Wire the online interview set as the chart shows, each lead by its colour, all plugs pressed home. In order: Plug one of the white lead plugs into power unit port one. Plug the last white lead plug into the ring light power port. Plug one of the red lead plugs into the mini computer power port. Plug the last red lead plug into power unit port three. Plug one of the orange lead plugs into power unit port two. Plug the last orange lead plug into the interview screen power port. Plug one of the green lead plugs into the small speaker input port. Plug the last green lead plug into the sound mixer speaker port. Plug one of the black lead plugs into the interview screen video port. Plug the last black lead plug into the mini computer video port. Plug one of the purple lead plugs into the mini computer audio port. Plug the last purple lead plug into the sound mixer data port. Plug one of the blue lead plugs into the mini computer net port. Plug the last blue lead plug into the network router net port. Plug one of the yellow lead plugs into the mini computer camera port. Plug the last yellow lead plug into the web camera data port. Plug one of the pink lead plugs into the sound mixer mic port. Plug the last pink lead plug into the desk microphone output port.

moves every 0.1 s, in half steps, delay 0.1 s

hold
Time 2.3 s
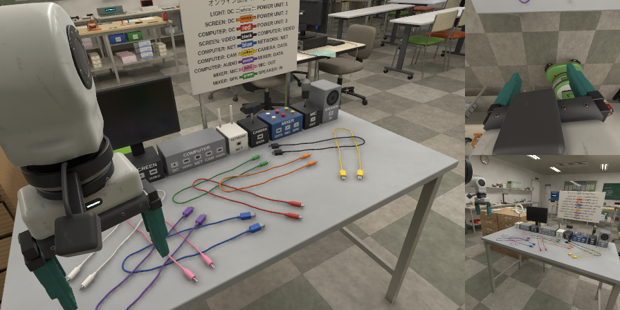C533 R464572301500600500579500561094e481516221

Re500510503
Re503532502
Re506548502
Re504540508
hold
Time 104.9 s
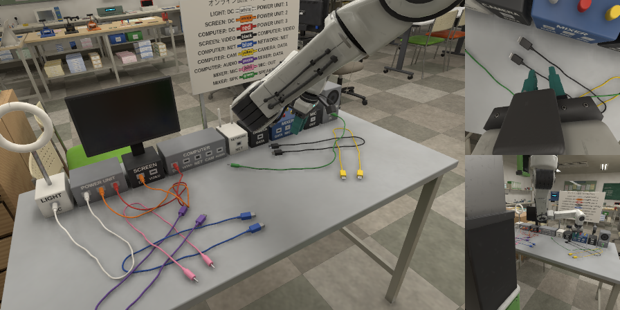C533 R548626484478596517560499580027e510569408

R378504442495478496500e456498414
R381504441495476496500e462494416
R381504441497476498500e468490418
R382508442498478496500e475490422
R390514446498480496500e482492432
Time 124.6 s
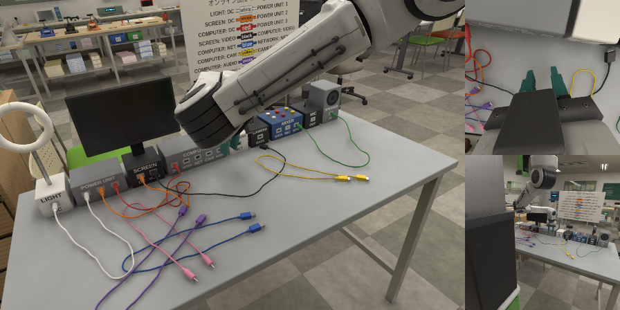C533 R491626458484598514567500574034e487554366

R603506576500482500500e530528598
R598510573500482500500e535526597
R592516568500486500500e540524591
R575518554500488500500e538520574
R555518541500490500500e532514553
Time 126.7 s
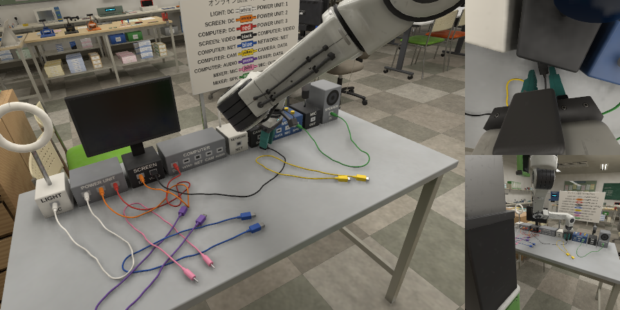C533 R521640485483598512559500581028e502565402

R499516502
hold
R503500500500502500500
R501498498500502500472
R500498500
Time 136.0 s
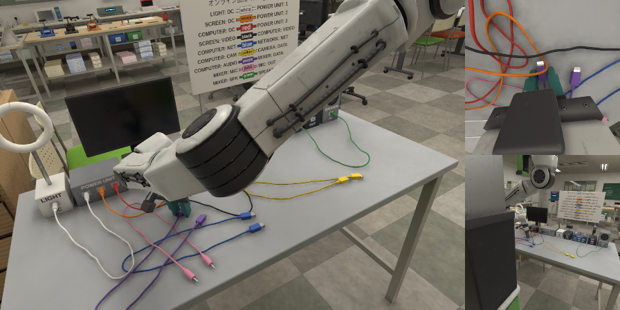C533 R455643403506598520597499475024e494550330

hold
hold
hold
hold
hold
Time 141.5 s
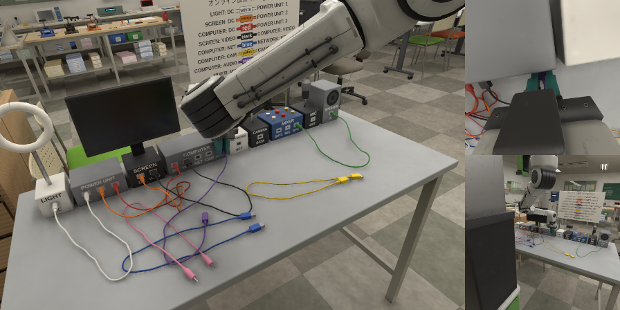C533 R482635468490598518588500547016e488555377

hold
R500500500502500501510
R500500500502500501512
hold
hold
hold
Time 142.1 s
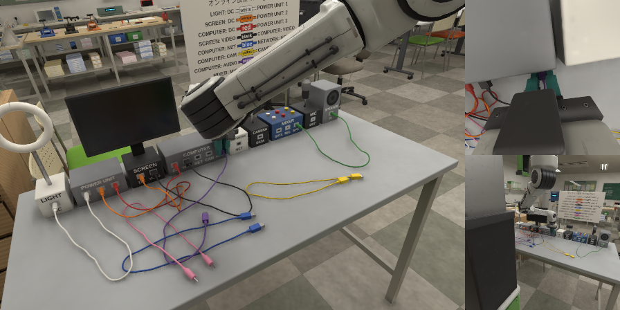C533 R482635468490598519588500548022e488555377

R501496498
R503482492e491486493
R504466482
R499464453500506500500
R492472420498512499503
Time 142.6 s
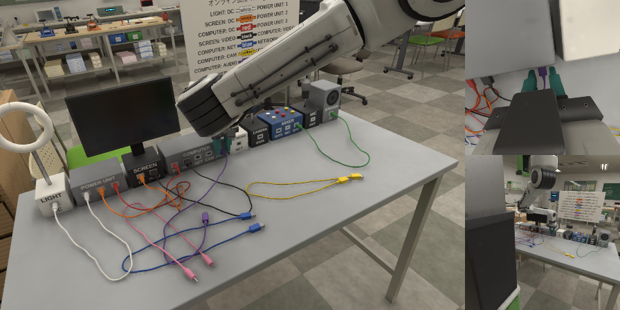C533 R482633467490598519588500547028e486553375

R486484392498516499500
R484494378500518500500e505482381
R482500371500520500500e511476376
R482500371498520499500e519472380
R482500371498520499500
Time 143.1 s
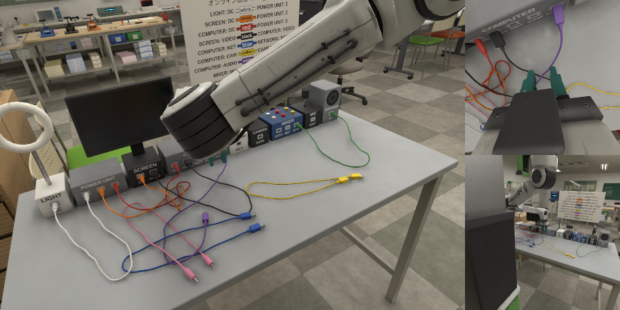C533 R479628439492598520594501534031e486548347

R482500371498520499500
R483506374498520499500
R482510384498518499500
R488516406500516500500
R491518431500512500500
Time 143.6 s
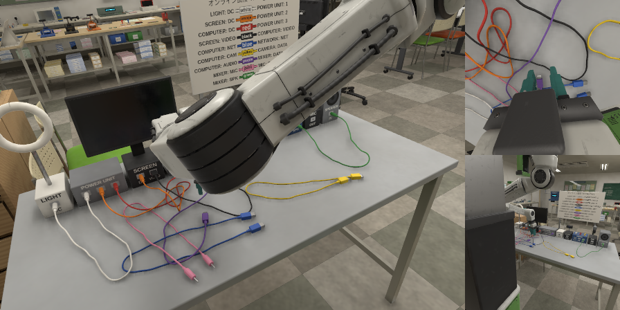C533 R474629406496598520599500517031e496541319

R494516457
R494510475498504499500
R499504489
hold
hold
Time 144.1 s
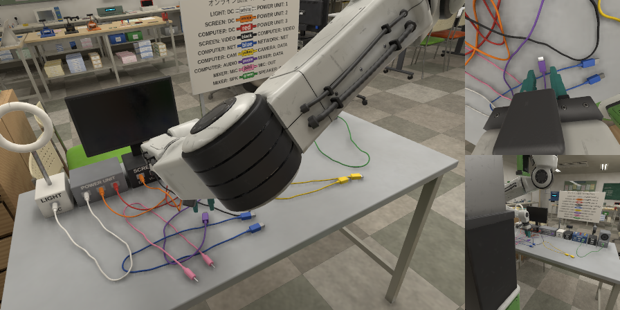C533 R472632395498598520599500510031e501540312

hold
R500514500500500500495e499504504
R501530498e501512506
R501540498500498500500e504520508
R501540498
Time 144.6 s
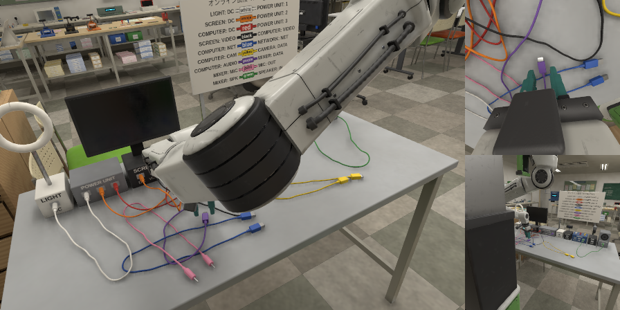C533 R473636394498598520599500511028e501541313

R500536500
R500528500
R500516500
hold
hold
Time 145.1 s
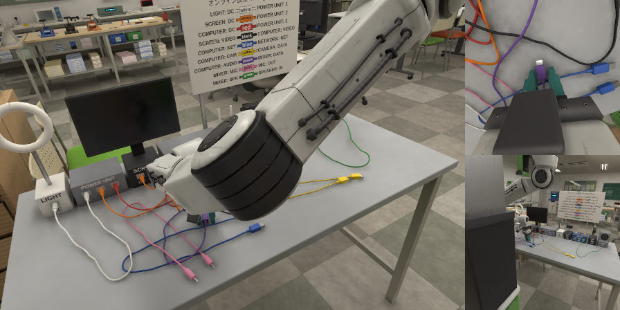C533 R473643394498598520599500511026e502546315

R500498500502500501474
hold
R501500498500500500500
hold
R500500500
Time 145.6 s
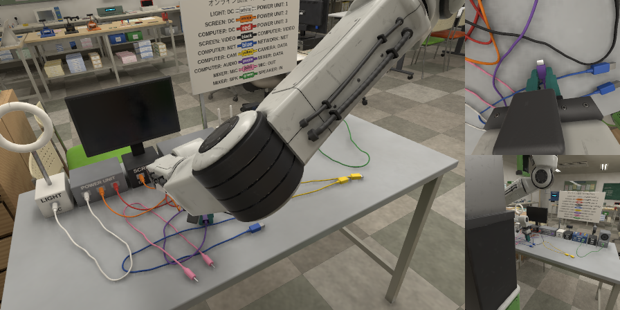C533 R473643394498598521599500511017e502546315

hold
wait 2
R500482500
R502462504
R507442521500498500500
R512432543500496500500
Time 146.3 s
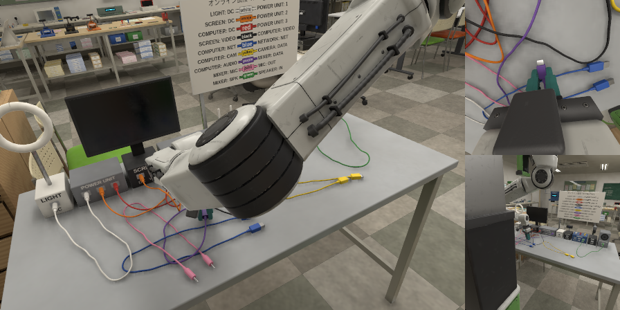C533 R473638395498598521599500512016e501544314

R519424566500492500500
R528424584500490500500e457478545
R541432594500490500500e454484558
R551442597500490500500
R567458596501488498500
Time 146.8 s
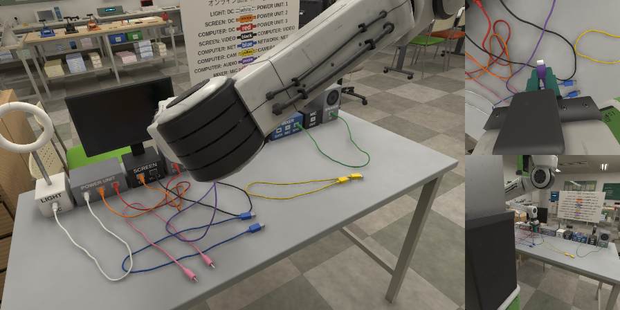C533 R480620415496598520598500519016e493538322

R578474592501488498500
R588488585500488500500
R596498581500490500500
R598504580502490501500e491542598
R597508577502490501500e498542603
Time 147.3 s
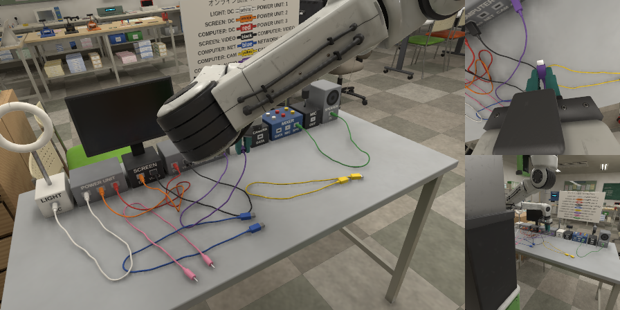C533 R502615438494598520596500529016e486546344

R597508577502490501500e508544609
R598508580500488500500e517546613
R592512583500488500500e526544618
R586516588500490500500e535542617
R575520595503490500500e543534616
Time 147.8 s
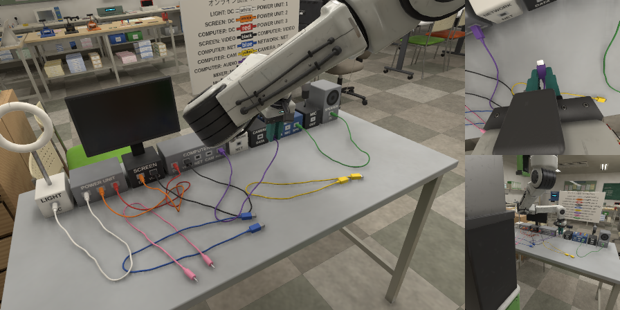C533 R527618459492598520592500539016e489557373

R564522602503490500500e549526613
R548526604502490501500e548516604
R533532597502492501500e546510590
R515538578503494500500
R502542558503496500500
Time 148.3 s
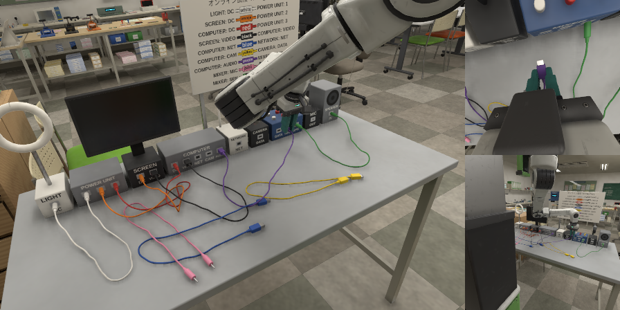C533 R541625485489598519588501547016e501563402

R493540538
R489534524
R489524514
R493516509
hold
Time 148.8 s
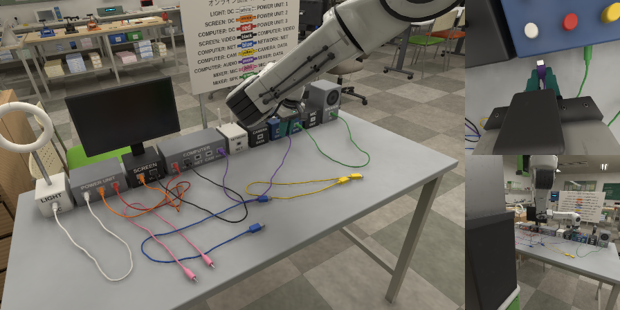C533 R539634493489597520588500548016e507565408

hold
hold
R500500500
R502500501
R502500504
R503498510
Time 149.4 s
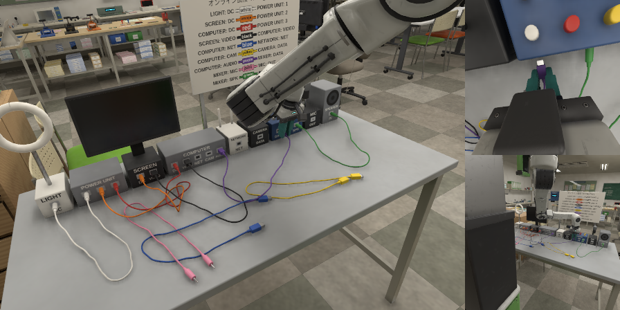C533 R539635493489597520588500548016e507566409

R501498511
R497498510
R495500509
R495500509
R495498509
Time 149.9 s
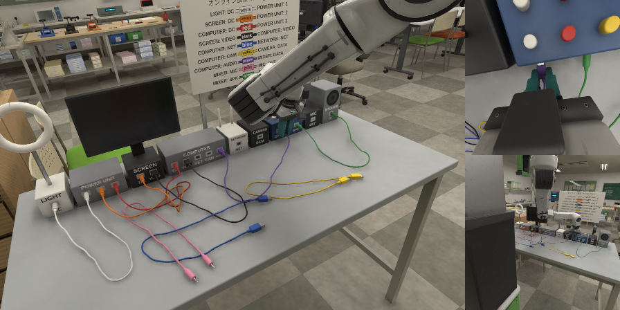C533 R539635496489598519588500548016e508565411

R494498511
R492498514
R492500517
R492500517
hold
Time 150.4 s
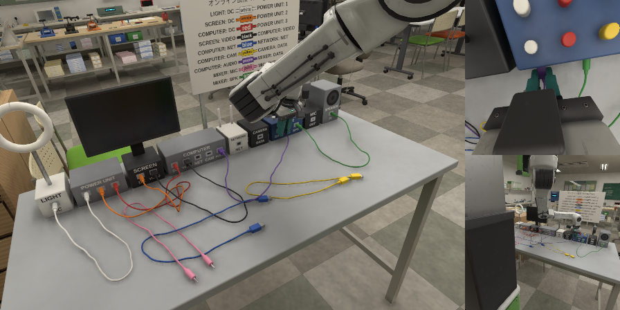C533 R538635497490598518588500548016e509564412

hold
R498500506
hold
R499500504
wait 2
R499498502501500498510
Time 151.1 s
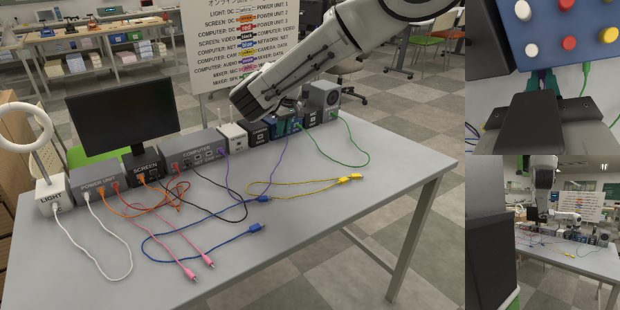C533 R538635498489598519588500548016e509564412

R500498500501500498512
R500500500502500501500
hold
hold
R501496498e494494501
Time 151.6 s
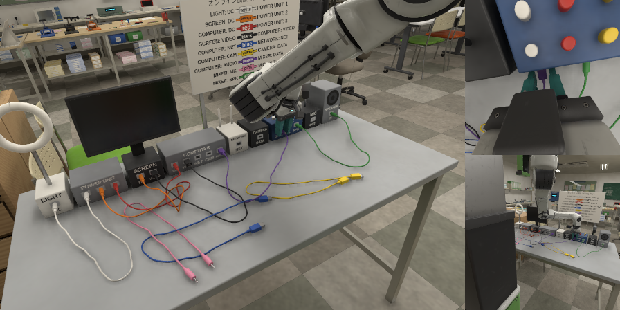C533 R538635498489598519588500548028e509565412

R502482494e488490498
R502466484500504500500
R501460460500520500503
R497462436500536500500
R491472414498550499500
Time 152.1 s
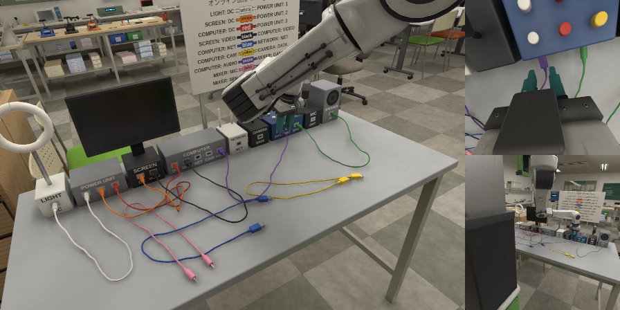C533 R538628492491597521592500539028e505563409

R485482404498558499500e443478411
R478490399498562499503
R473496399498564499500
R469500401497564500500
R465504403499562502500
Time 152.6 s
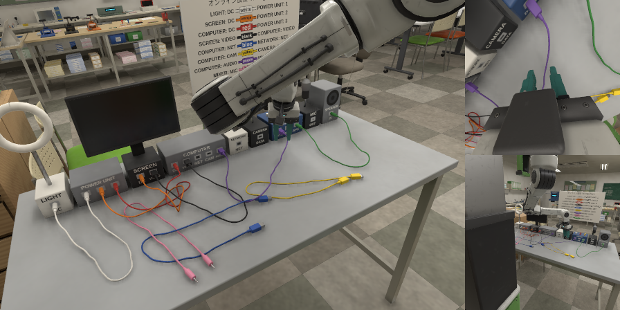C533 R533625467503598522599500487031e491557386

R463506402500562500500e463448412
R460506402498564499500
R460504402498564499500
R462506403498562499500
R461506405500562500500
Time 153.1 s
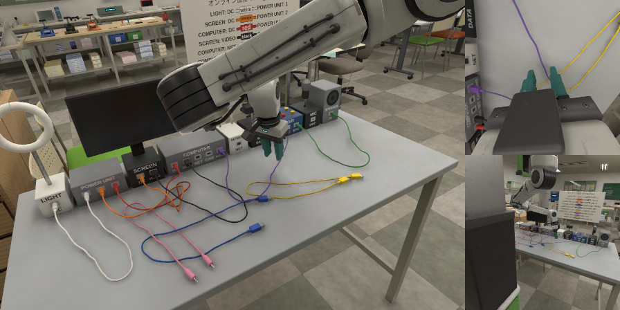C533 R523626441514598517576500435031e482544363

R461508405499562502500
R462512409499560502500
R466518417498556499500
R474520433498546499500
R480518451500536500500
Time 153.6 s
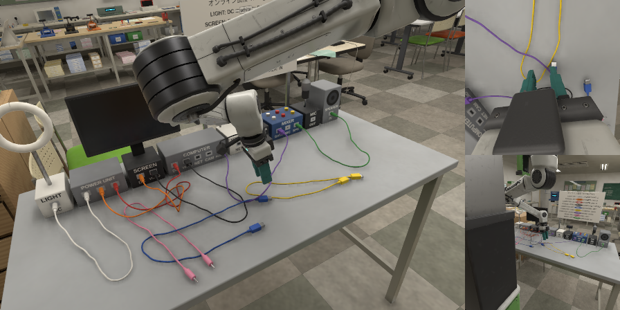C533 R514630418520598507533500406031e480532346

R486512469500524500500
R494506482500512500500
R498502493
hold
R500500500
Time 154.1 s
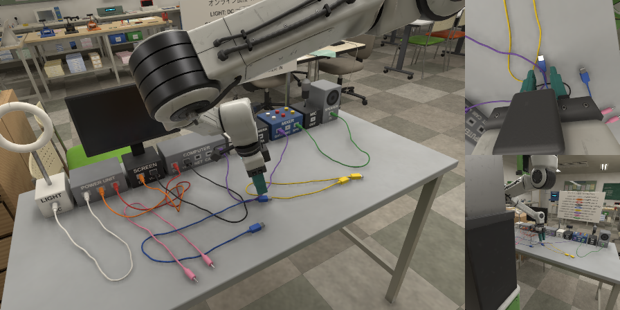C533 R511632412521598504519500402031e480530343

hold
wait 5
R484502495499496504487
R466504488497488510500
R442508482495478516500
R428512478494474521500
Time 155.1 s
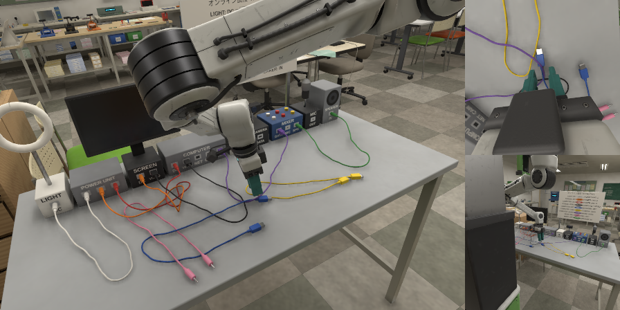C533 R507633410516599504525500403022e481529342

R426514477493474522500e498488496
R437516480492476519500e499496502
R460526486496484512500e501508506
R482536494
R496538499
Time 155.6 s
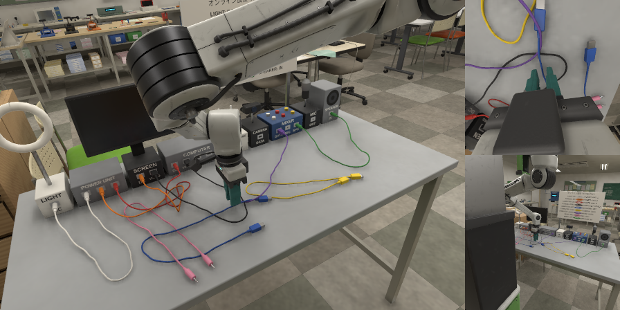C533 R491638406501600500543500410018e481528341

R500532500499500502500
R501518498
R500506500
hold
R500500500500500500482
hold
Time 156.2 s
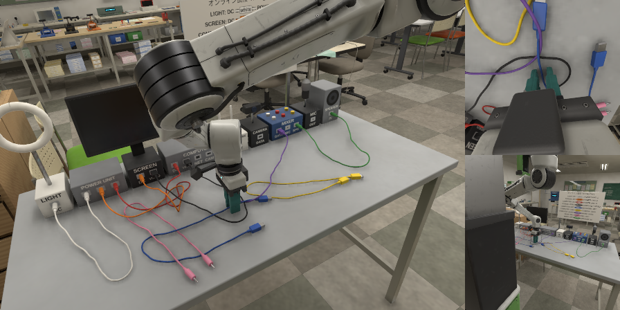C533 R491644406500600500543500410018e481533343

hold
hold
hold
hold
R500496500
R492482497
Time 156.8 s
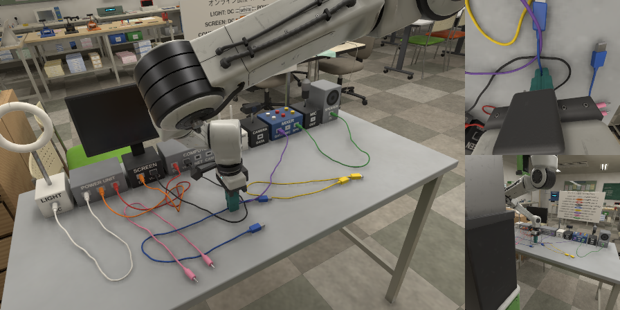C533 R491644406500600500543500410003e481533343

R482466491
R472454488
R466448485
R455452482
R448462479
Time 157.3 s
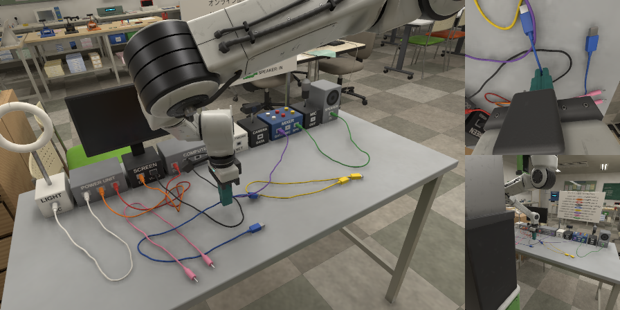C533 R486635403500600500543500410003e481525339

R441476478
R437490476
R442512477
R452530480
R467544487
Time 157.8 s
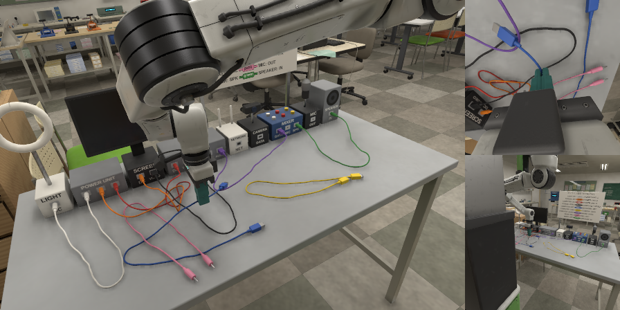C533 R472630398500600500543500410003e482521334

R477550490e515552494
R485548493e515554497
R487538494502500501519e510536500
R491522498e502518507
R498508499500500500500
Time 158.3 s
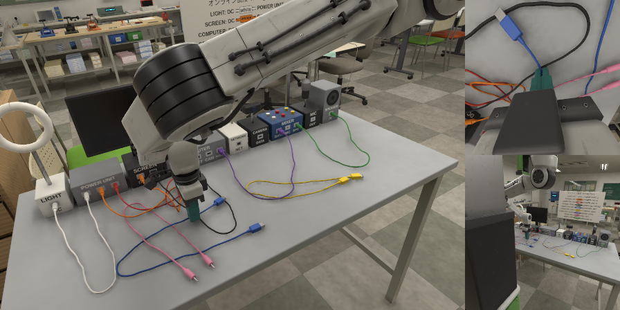C533 R464642395500600500543500410003e485532333

hold
hold
hold
R500496503500500500508
R500482503
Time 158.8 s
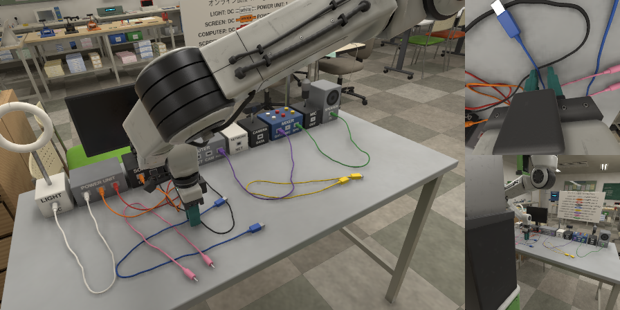C533 R464643395500600500543500410022e485533334

R502464501
R510444503501500498500
R523434510502500494500
R551456525507502485500
R575486537510502477500e505514497
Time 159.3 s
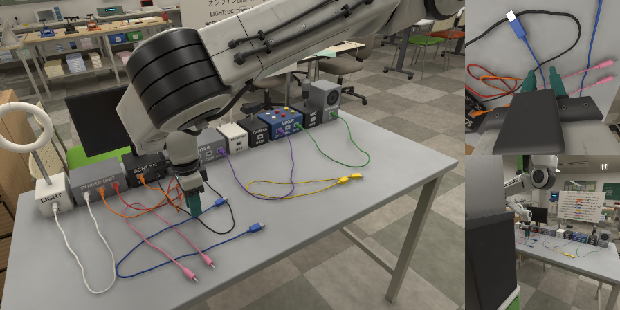C533 R466633396502600501543500410030e484526331

R575504537510502477500e506526502
R559506529508502483500e506524502
R539506518506500489500e504518501
R524504511503500492500
hold
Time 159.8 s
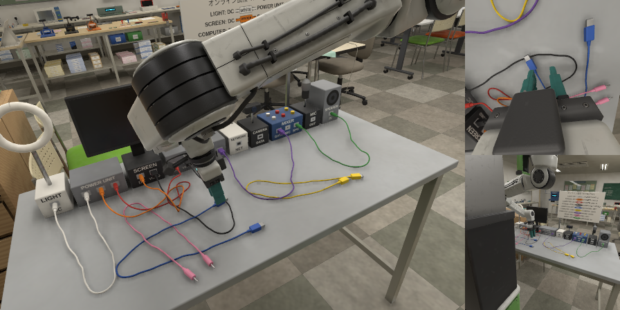C533 R482632404517598508542500409030e485531330

hold
hold
hold
R499506504500492500496
R495514509500484500500
R489522517500474500500
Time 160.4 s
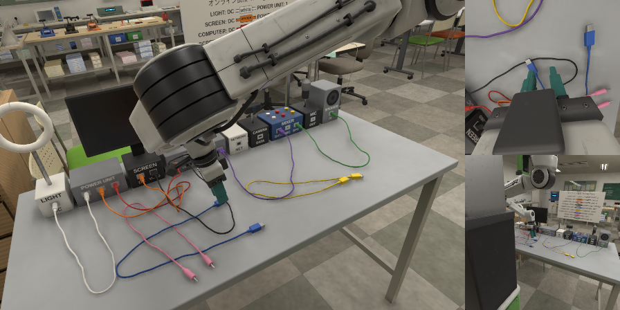C533 R483632405519598509543500410030e486532330

R487528520500468500500
R488532518500468500500
R490532515501474498500
R495530509
R498526503500494500500
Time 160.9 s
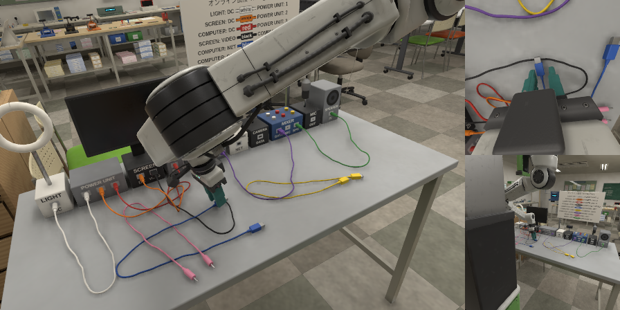C533 R480640409517598514564499423026e487539333

R500516500
hold
R500500500502500501474
hold
R500500500500500500500
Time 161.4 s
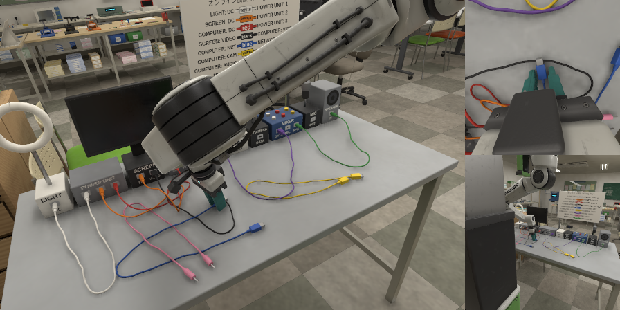C533 R480643410516598514567500425026e488542334

hold
hold
hold
hold
hold
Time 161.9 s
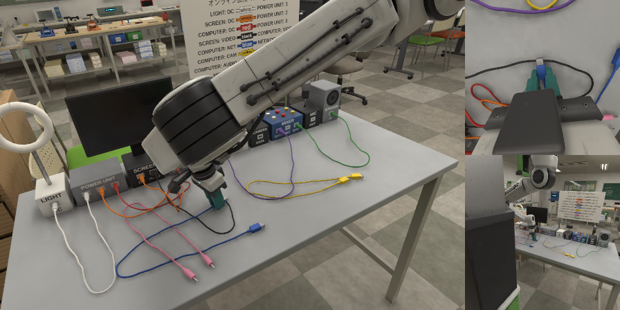C533 R480643410516598514567500425016e488542334

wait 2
R500484500
R500464503500496500500e491472495
R496448515500482500500
R490442528500466500500
R486446540499452502500
